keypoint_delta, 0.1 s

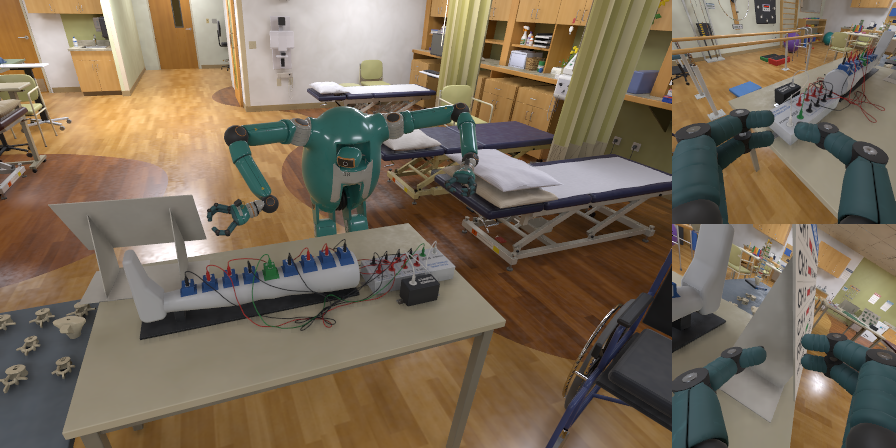R -451 712 1251, -88 15 -45, -46 -49 74, 33, tips 0 -26 130, 12 25 131, -12 25 131. L 510 659 1451, -42 28 -86, -90 1 44, 19, tips 0 19 130, 12 -17 130, -12 -17 130. Base. Camera 912, 1 49 87, 100 -2 0

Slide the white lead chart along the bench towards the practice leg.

R486498496t500500500i500500500m500500500 L500500500504500498496501502t500500500i500500500m500500500 B500500500
